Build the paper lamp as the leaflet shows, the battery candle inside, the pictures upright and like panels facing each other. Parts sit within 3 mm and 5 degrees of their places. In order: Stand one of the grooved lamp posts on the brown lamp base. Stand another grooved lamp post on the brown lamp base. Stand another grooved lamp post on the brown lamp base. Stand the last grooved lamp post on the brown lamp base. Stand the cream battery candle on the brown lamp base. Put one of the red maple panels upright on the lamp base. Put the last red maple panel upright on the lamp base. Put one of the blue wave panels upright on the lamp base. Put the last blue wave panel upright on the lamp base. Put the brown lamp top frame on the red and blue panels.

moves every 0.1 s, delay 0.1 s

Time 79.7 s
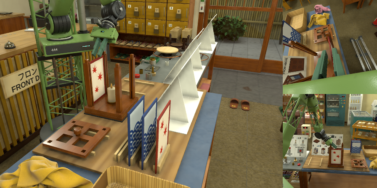C526 R450583501472567431407500537016e436435581

R527473460
R532479453
R535486449
R535490448
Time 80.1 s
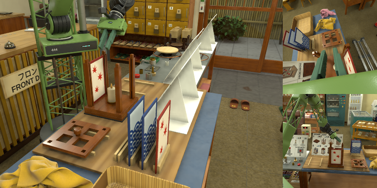C526 R463570482472568432407499537020e434435580

R535493448
R535495448499500499500
R536498448
R536500448
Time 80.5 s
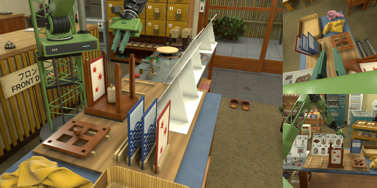C526 R478567459472568432407500538020e440445570

R536503448
R536505448
R535507447
R535509447
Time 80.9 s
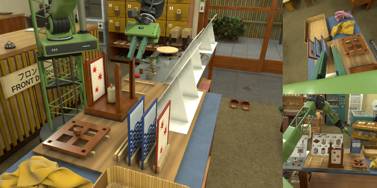C526 R494568437472568432407500538020e449461557

R534513449
R533516452
R530521455
R526525460
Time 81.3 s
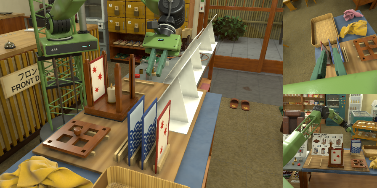C526 R507573418472568432407500538020e458485544

R518528472
R510528485
R504520494
R502512498
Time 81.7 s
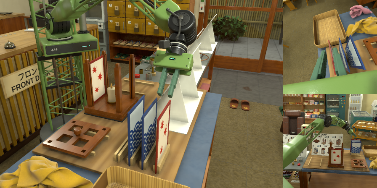C526 R516585405472568432407500537020e464506535

R500505500
hold
hold
hold
R500501500
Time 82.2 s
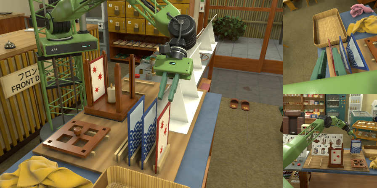C526 R516587405473567431407500537020e465508534

R500505500
R500512500
R501518500
R501522500
